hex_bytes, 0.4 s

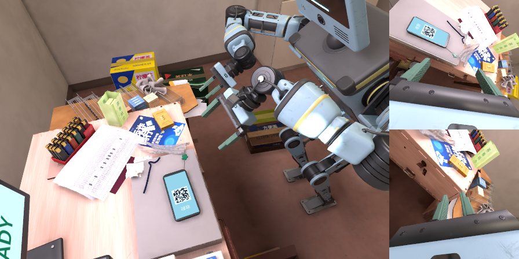R -12 673 827, -80 51 -32, -60 -71 38, 28. L 12 562 514, -68 73 -9, -37 -23 90, 110. Camera 914, -6 73 68, 100 8 0

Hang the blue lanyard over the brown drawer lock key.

800800800800800800BDB88C9287C993497F97E000
